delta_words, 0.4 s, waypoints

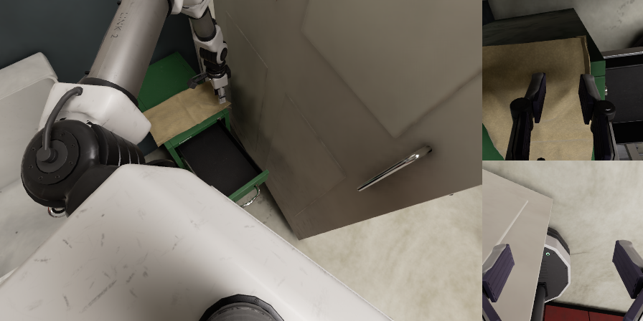R 502 658 202, 0 100 0, 80 0 -60, 96. L -85 753 580, 0 100 0, 44 0 -90, 34. Camera 1421, 0 93 38, 100 0 0

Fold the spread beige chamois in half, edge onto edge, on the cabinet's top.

R right 0 tipaway 0 L left 36 down 18 away 22 ccw 8 open 46
